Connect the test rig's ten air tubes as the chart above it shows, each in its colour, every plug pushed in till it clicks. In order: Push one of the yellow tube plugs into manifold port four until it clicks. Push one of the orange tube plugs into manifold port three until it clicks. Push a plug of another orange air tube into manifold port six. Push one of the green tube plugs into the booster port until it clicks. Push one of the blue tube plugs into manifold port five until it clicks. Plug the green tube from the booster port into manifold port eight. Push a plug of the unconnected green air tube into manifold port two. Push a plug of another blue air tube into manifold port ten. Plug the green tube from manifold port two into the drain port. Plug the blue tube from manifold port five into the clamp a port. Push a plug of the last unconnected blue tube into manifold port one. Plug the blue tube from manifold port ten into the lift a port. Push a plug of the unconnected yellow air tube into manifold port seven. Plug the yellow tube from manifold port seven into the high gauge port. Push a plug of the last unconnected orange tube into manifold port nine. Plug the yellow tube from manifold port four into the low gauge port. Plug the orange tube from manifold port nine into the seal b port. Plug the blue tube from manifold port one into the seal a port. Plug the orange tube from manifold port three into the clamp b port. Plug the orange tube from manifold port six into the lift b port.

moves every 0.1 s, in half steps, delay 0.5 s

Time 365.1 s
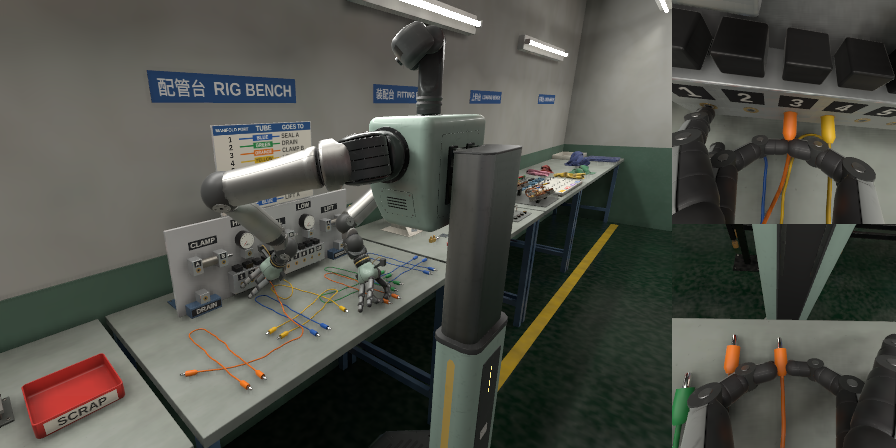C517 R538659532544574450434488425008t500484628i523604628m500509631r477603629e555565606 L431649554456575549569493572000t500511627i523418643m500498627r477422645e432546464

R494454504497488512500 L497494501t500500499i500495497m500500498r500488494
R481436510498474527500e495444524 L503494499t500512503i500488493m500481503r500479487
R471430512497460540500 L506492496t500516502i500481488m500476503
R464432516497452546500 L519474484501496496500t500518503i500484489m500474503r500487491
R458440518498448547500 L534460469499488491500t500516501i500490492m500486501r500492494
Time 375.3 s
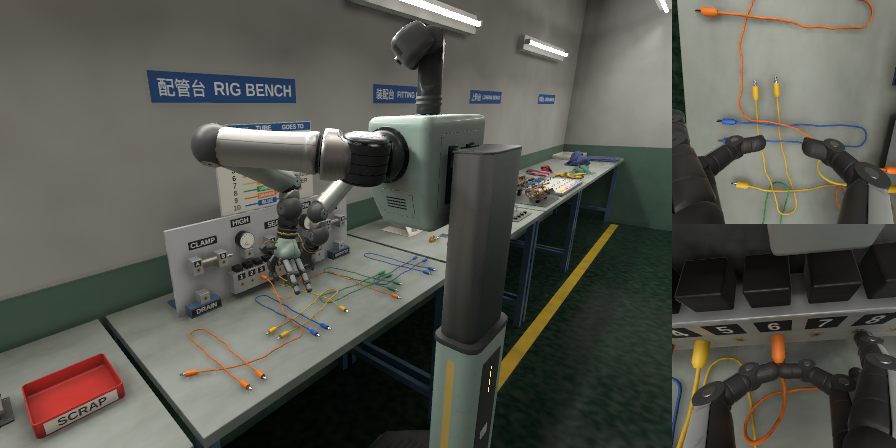C517 R455648579454577544569500573000t500487628i523583643m500501628r477583642e527542589 L456626503486598485428500569036t500528629i523397629m500474630r477398629e430518464

R542458470493518495500t500495500m500506500 L540516475484436487500e497522492
R560452468487538490500 L540520475480434485500e499524493
R574456476484554485500t500500501e481484477 L538524476477436488500
R583466486485562483500t500500501e472462467 L538526476472438489500
R591474498488566482500e475452471 L537528478470440490500
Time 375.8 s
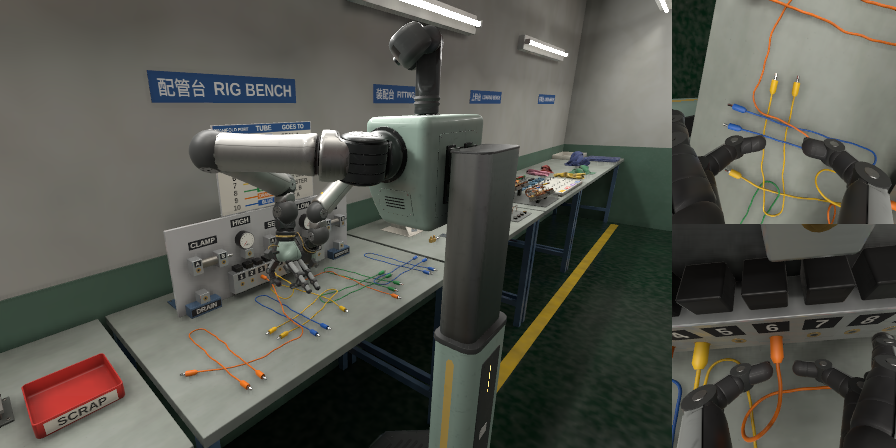C517 R456647579454576545570500571026t500477629i523598633m500520630r477598632e527542589 L460629500500598478410510543036t500528629i523397629m500474630r477398629e430522463

R602482509492568482500e481450477 L539536479467442491500
R612490517497568481500e487454484 L539544477464446492500
R620496524501568481500e492460493 L539552479462448493500
R625504531506566481500e496464494 L531556482469460496500
R628514534507564481500e497468492 L522554487481478499500
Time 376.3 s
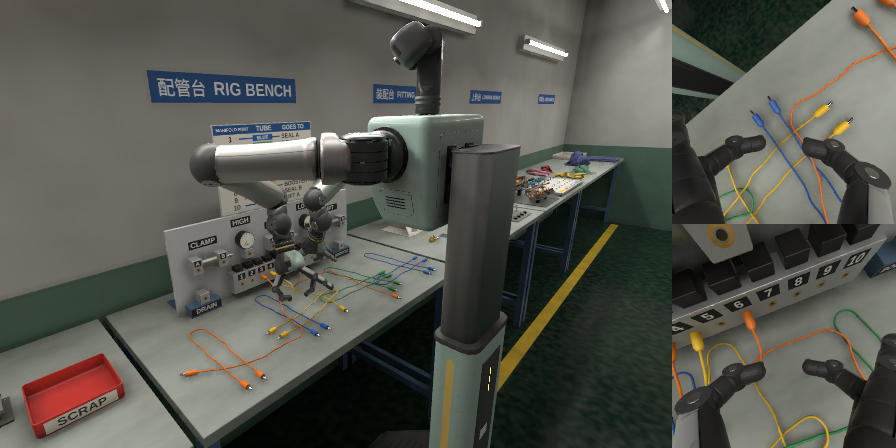C517 R473637572478585548591500542037t500472629i523602630m500527630r477603629e525537586 L471635493529590467405523481036t500528629i523397629m500474630r477398629e430530461

R628520536510560480500e498480495 L514538493494490500500
R626528540514556482500e507512516 L508518497
R618538539516552483500e515546528
R604550536515546484500
R579556528512534487500
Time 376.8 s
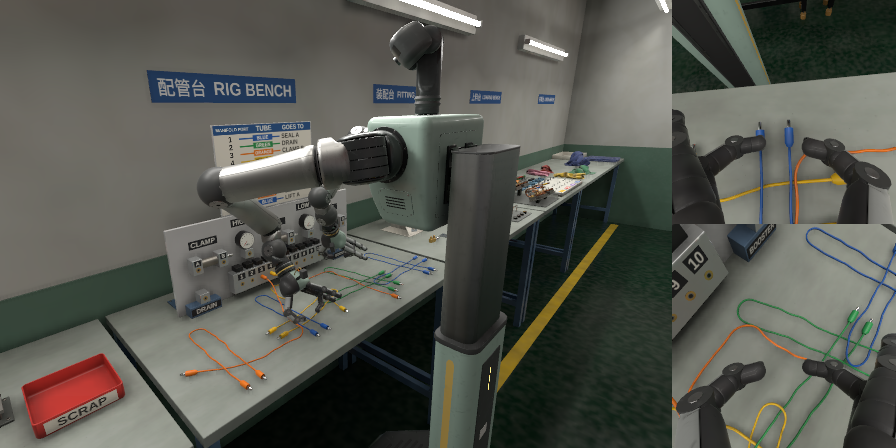C517 R503635577521586546597486482037t500472629i523602630m500527630r477603629e522524583 L480647488552575460427514433036t500528629i523397629m500474630r477398629e432544464

R547550517507516492500
R523536507
R508516501
hold
hold
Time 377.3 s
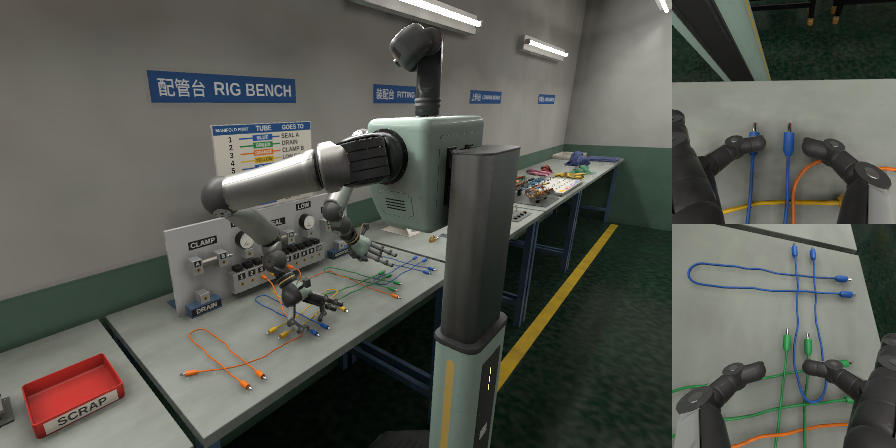C517 R535644586554575537574478436037t500472629i523602630m500527630r477603629e525530588 L482653487554574460431513429036t500528629i523397629m500474630r477398629e433548464

hold
hold
L503498499
Rt500502500m500499500
R506504500t500505500m500495500
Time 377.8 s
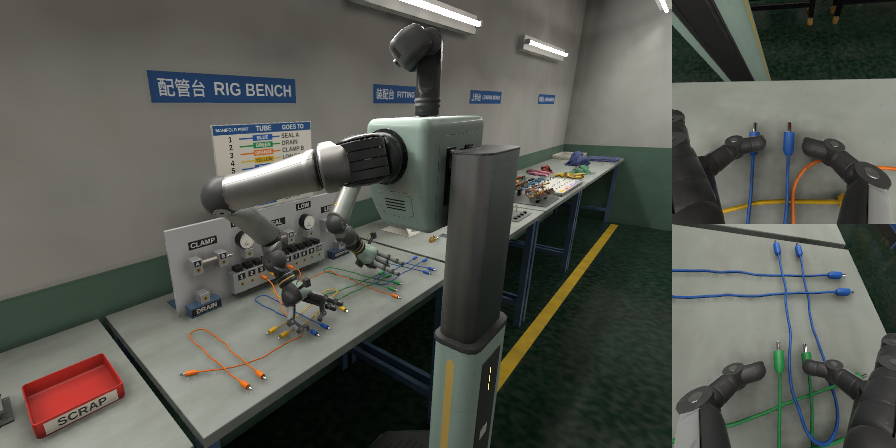C517 R541652588560572535568478430037t500472629i523602630m500527630r477603629e526538588 L482653487554574460431513429036t500528629i523397629m500474630r477398629e433548464

R508508501
R508514501m500495500
R506516500t500503499m500495500
R506518500m500495500
R504518501499498502500t500503499m500495500
R502514501t500503500m500495500
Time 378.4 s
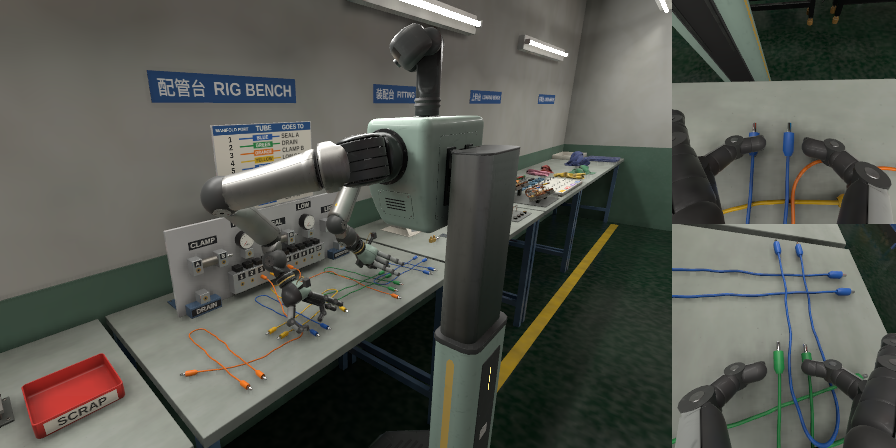C517 R542653588560572535568478430033t500474629i523602630m500524630r477603629e526538588 L482653486554574460431513429036t500528629i523397629m500474630r477398629e433548464

R502510501500500500500t500503500m500495500
R503506499t500504500m500495500
Rt500504500m500495500
R505506498t500504500m500495500
Rt500505500m500495500
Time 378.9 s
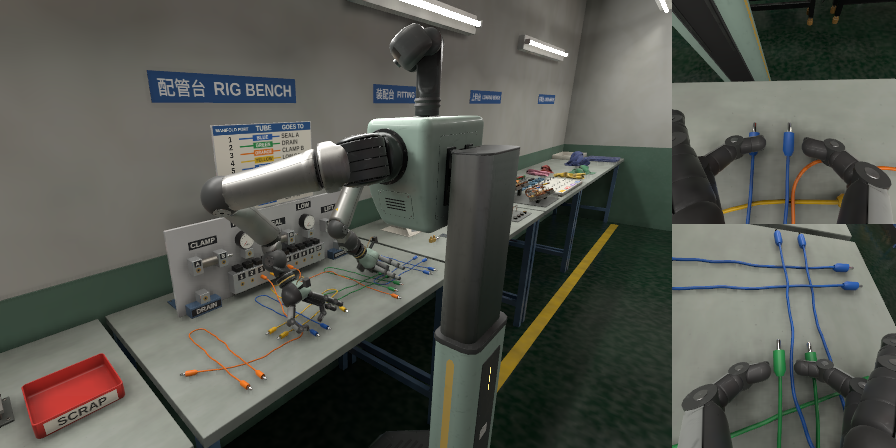C517 R543658589559573535569478431022t500478629i523602630m500517630r477603629e526542588 L482653487554574460431513429036t500528629i523397629m500474630r477398629e433548464

Rt500505500m500495500
Rt500505500m500500501
Rt500505497i500498501m500492495r500498501
Rt500510494i500495504m500482487r500496504
Rt500515489i500494505m500474478r500494505
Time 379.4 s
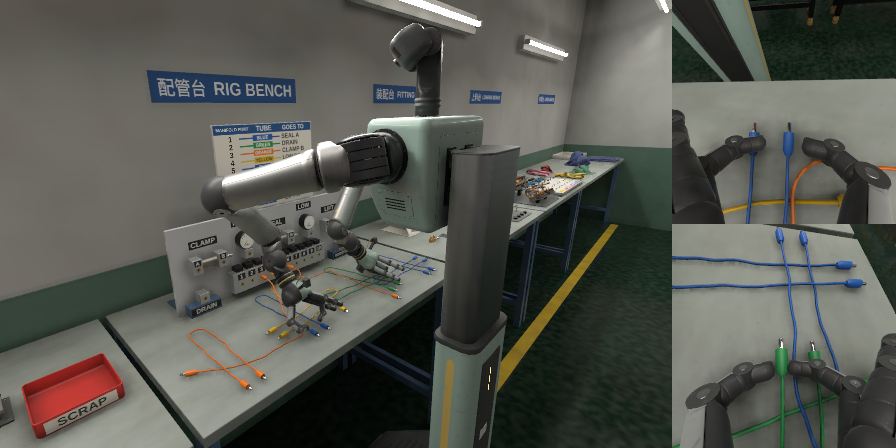C517 R542658589559573536569479430011t500482629i523602630m500510630r477603629e526543587 L482653487554574460431513429036t500528629i523397629m500474630r477398629e433548464

Rt500515490i500494505m500474479r500494505
Rt500517490i500494505m500473479r500494505
Ri500493505r500494505
Ri500502498r500502498
Ri500510491m500473478r500506495
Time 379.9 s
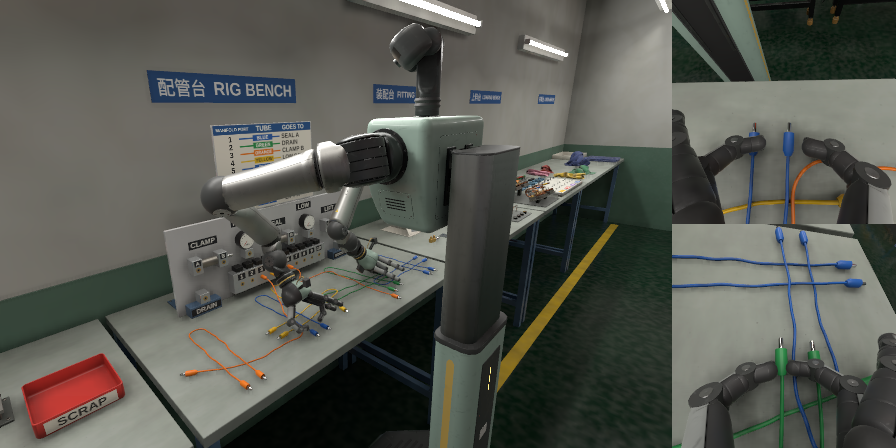C517 R542658589559573536569479431008t500484629i523599632m500510631r477602630e526543587 L482653487554574460431513429036t500528629i523397629m500474630r477398629e433548464

Rr500508492
hold
Rr500501499
Rr500497503
hold
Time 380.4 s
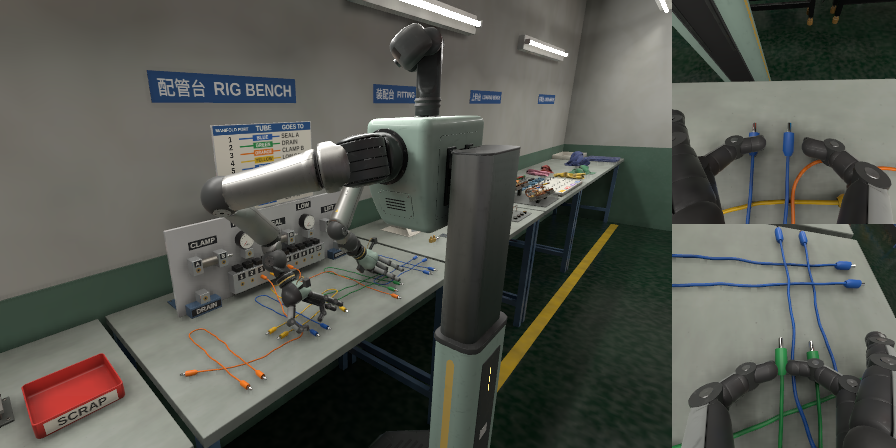C517 R542658589559572535569478431008t500484629i523593637m500510631r477601631e526543587 L482653486554574460431513429036t500528629i523397629m500474630r477398629e433548464

hold
hold
hold
R504480501497496501500
R500450506494490504500
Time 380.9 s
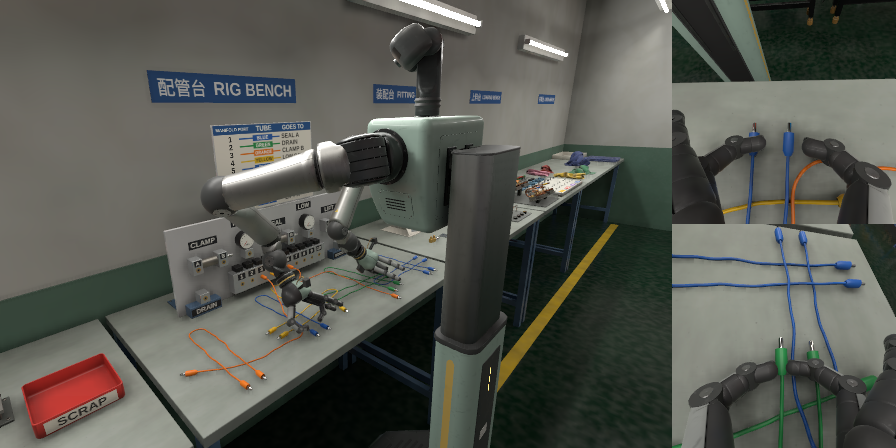C517 R542658589559572536569478431008t500484629i523603628m500510631r477605627e526543587 L482653486554574460431513429036t500528629i523397629m500474630r477398629e433548464

R494416519490474509500
R489396528483456515500
R483404536480444518500
R480424544482438519500
R478448549486434518500e569432554
R478470549491434518500e586470569
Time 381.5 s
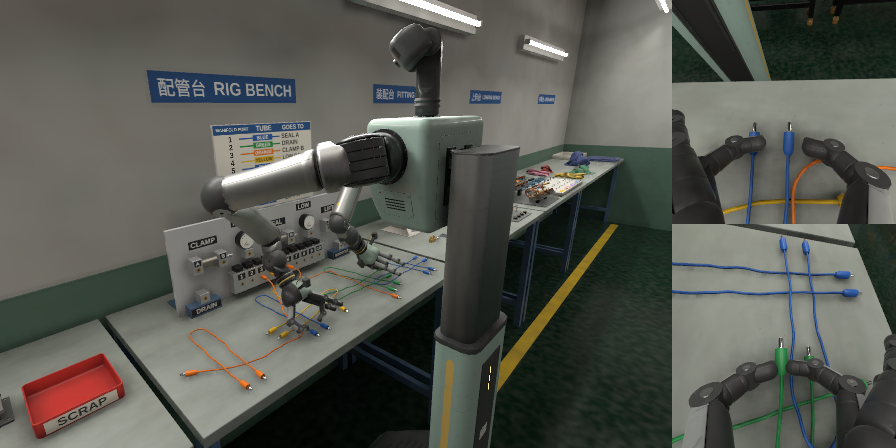C517 R542651590555575537573478436007t500484629i523603628m500509631r477603628e527538590 L482653487554574460431513429036t500528629i523397629m500474630r477398629e433548464

R475490552495432517500e599508576
R472506553500432517500e618536582
R472520549504438517500e620548572
R474530548507446516500e612538554
R471534546509450515500
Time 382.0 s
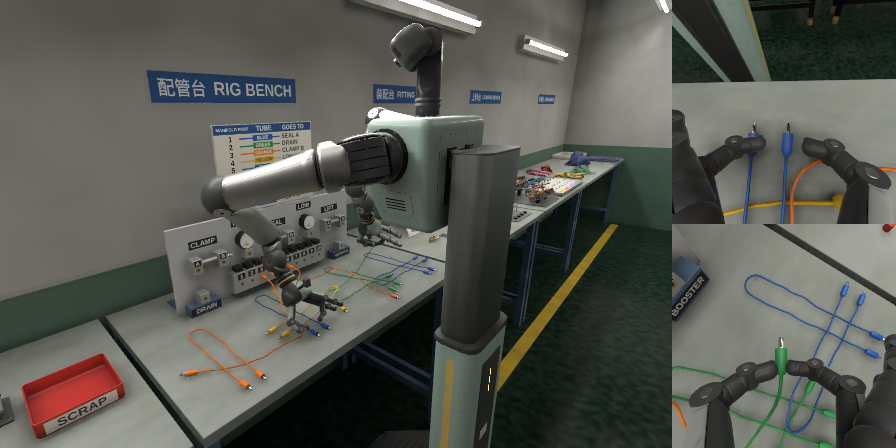C517 R535631601518587546598486488007t500484629i523603628m500509631r477603628e540510603 L482652486554574460431513429036t500528629i523397629m500474630r477398629e433548464

R467536545511456515500
R468540541510462513500e581542524
R465540544511466511500e575552517
R459538548509470510500e552550510 Le501504503
R460532546507478509500e530542506
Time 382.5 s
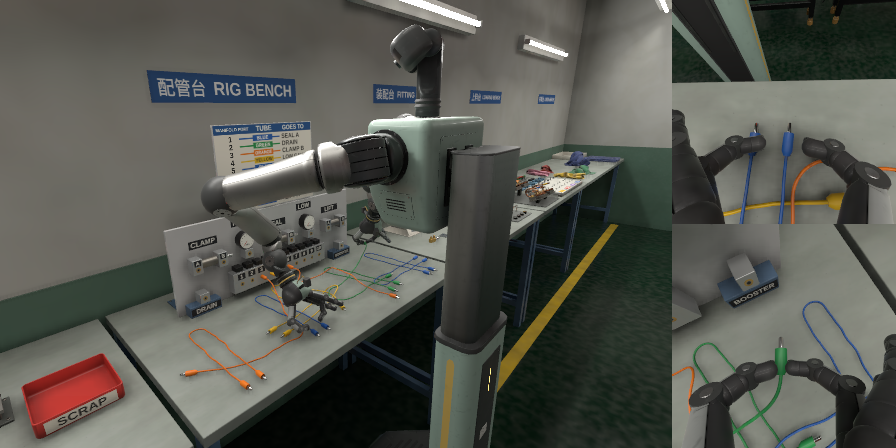C517 R526635615479586547590498544007t500484630i523603628m500509631r477603628e569516621 L482652487554574460431513429036t500528629i523397629m500474630r477398629e432548463

R466516536e517534500
R477510519501496503500e511528500
R491504507
hold
hold
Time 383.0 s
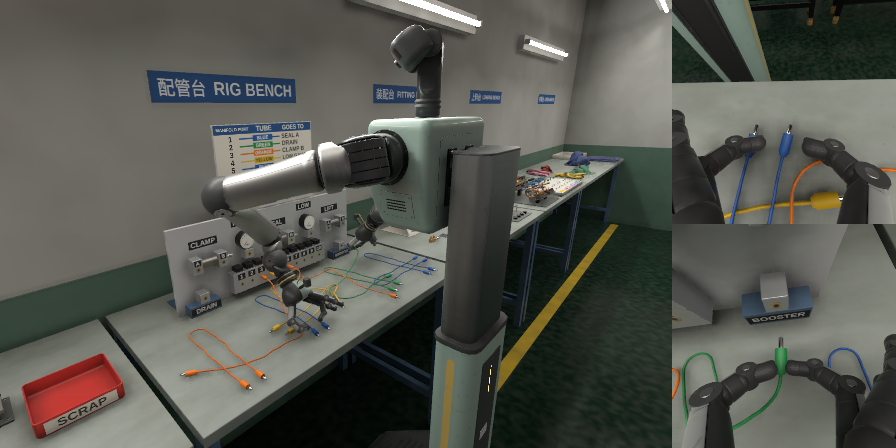C517 R516645628457578545572500570007t500484630i523603628m500509631r477603628e588527626 L482652487554574460431513429036t500528629i523397629m500474630r477398629e432549463

hold
hold
hold
R501498498
hold
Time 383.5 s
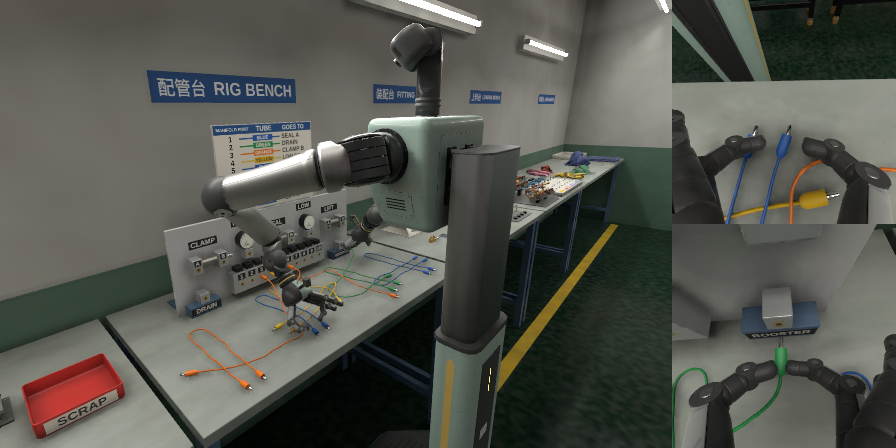C517 R511646632454577544569500572007t500484630i523603628m500509631r477603628e591531626 L482652487554574460431513429036t500528629i523397629m500474630r477398629e433549464

hold
hold
hold
R501498498
hold
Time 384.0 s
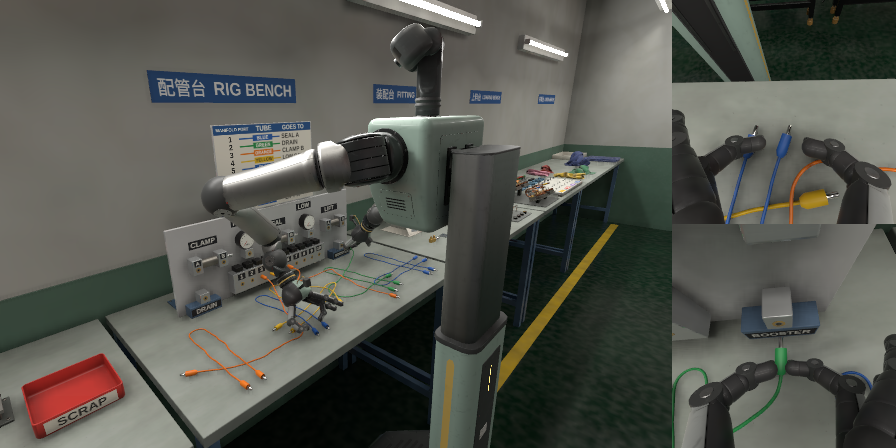C517 R511646632454577544569500572007t500484630i523603628m500509631r477603628e591532626 L482652487554574460431513429036t500528629i523397629m500474630r477398629e433548464

hold
R497496501500496500500e503504499 L502498501500508500500
R493494506500492500500e514506502 L502496505501518498500
R494494510500492500500e516504502 L503498510503528497500
R496496509500492500500e516504502 L502500512504532495500
R496496505e513508501 L501504509503528497500
R497498503e509514499 L500506504501520496500
R494498504e503512499 L502504501501512498500
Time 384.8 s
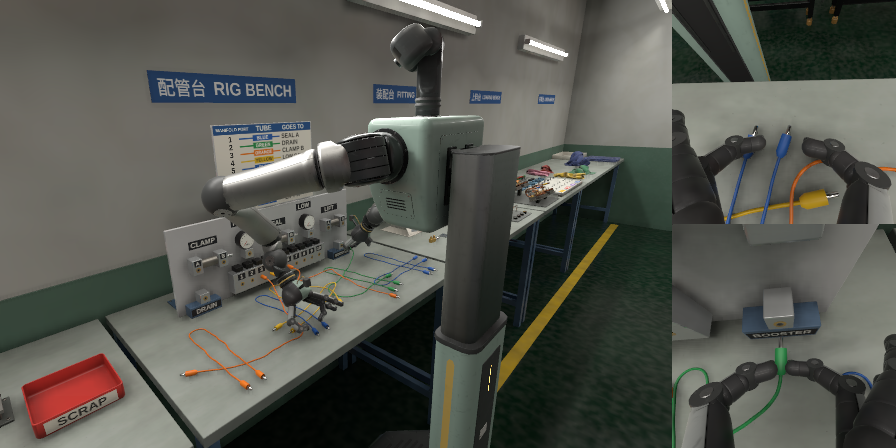C517 R511646632454577544569500573007t500484630i523603628m500509631r477603628e591532626 L482652487554574459429513431036t500528629i523397629m500474630r477398629e433549465

R491498505e502508501
R489496506e503514499
R491498507
R491496507 L500498500
R488496508501500503500e503512499
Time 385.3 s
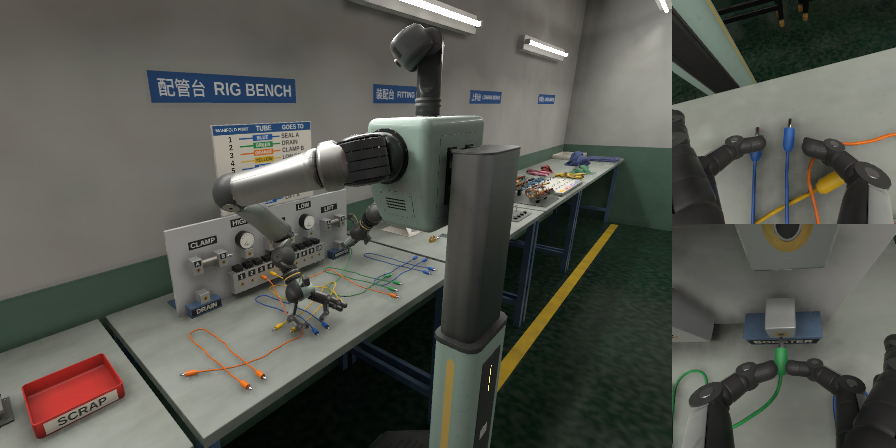C517 R509646634452577541565500576007t500484630i523603628m500509631r477603628e595534626 L482653489545573449415517450036t500528629i523397629m500474630r477398629e435549476

hold
hold
hold
hold
hold
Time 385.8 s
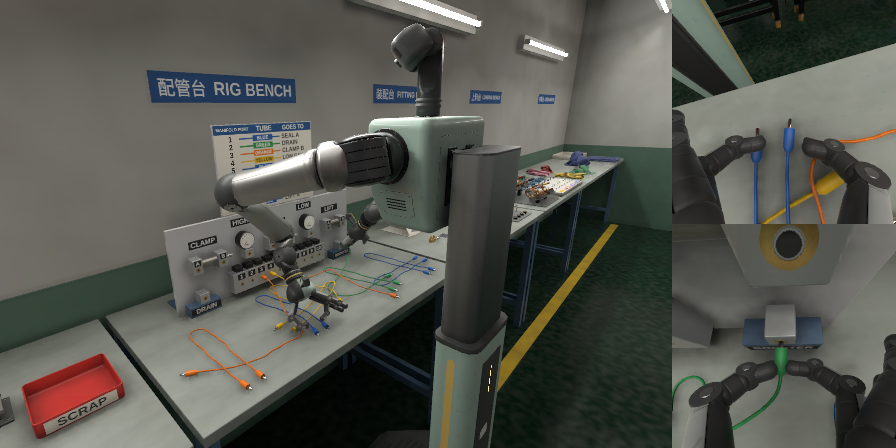C517 R508646636452577541565500576007t500484630i523603628m500509631r477603628e596536626 L482653489544573448414517452036t500528629i523397629m500474630r477398629e436549477

hold
L499500497
hold
L499500497
L499500497
hold
Rt500513492m500479485 Lt500499500m500502500
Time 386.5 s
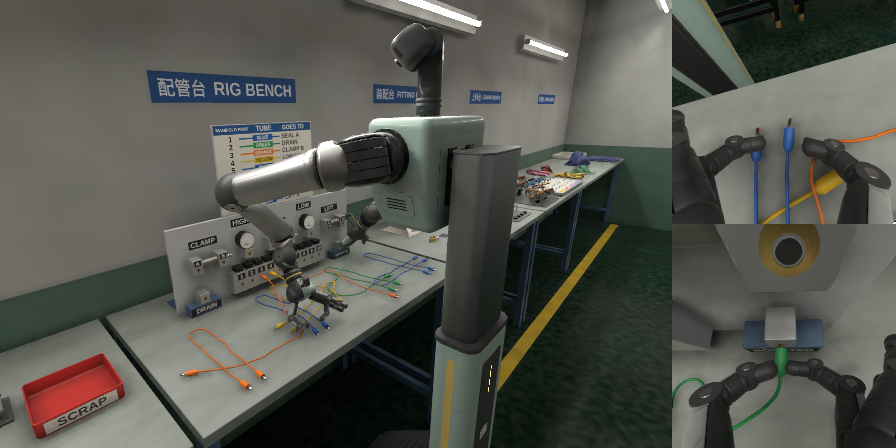C517 R507646636451577541565500576007t500484630i523603628m500509631r477603628e597538626 L482653489544573448414517452036t500528629i523397629m500474630r477398629e436549478

R497496501t500505498m500492496 L501502498500502500500t500496500m500505500
R501496498t500499500m500499500 L503508499500504500500
R501498496m500501500 L503512499500506500500t500496500m500505500
R504500495t500499500 L503514499t500497500m500505500
R515502491t500498500m500502500 L501514498t500497500m500505500
R520506487t500496500m500503500 L501512496t500497500m500505500
R515506489t500494499m500508499 L503510497t500496499m500505500
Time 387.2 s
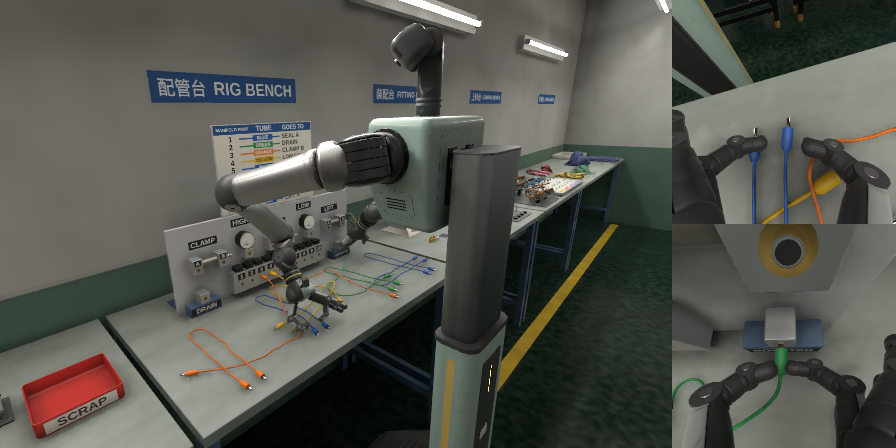C517 R507646636451577541565500576008t500484630i523603628m500509631r477603628e598538626 L482654489544573447414517452032t500526629i523397629m500476630r477398629e436549478

R507504494t500496499i500500501 L503508499t500496499m500505500
Rt500499499m500505499 Lt500496500m500505500
Rt500502500i500499501m500502500r500499501 L501506498t500496500m500505500
Rt500503500 Lt500496500m500505500
Lt500496500m500505500
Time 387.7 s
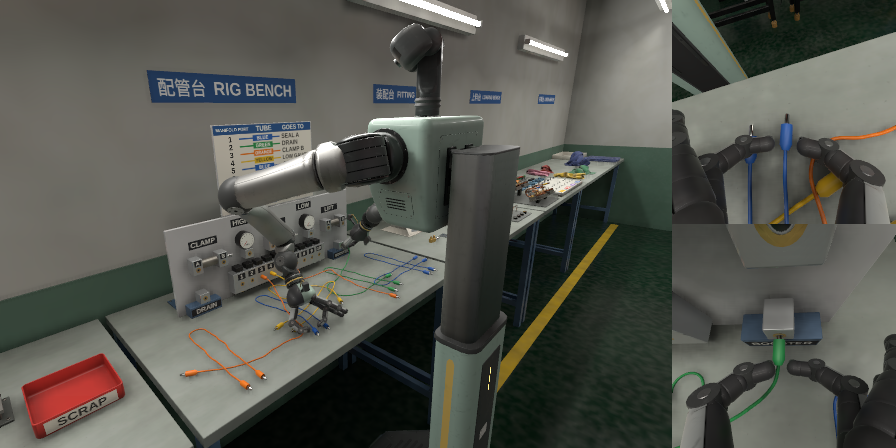C517 R510647635451577541565500576013t500481630i523603628m500511631r477603628e599538626 L482658489542573446413517454021t500522629i523397629m500483630r477398629e437552480

Lt500496501m500505500
Lt500498500i500501501m500504498
Lt500491496i500505504m500515491r500504504
Rm500499500 L504504500t500485491i500506505m500523482r500506505
Rt500504500m500496500 Lt500483489i500506505m500526479r500506505
